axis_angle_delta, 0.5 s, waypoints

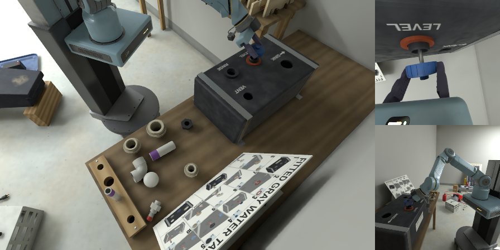R 740 64 224, 77 -9 -63, 12 99 0, 52. Camera 732 -649 729, -20 47 -86, 93 37 -1

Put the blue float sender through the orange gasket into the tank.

position: -0.1 0.0 -2.7; rotation: -0.60 -0.72 -0.35 0.1; gripper: 4.3
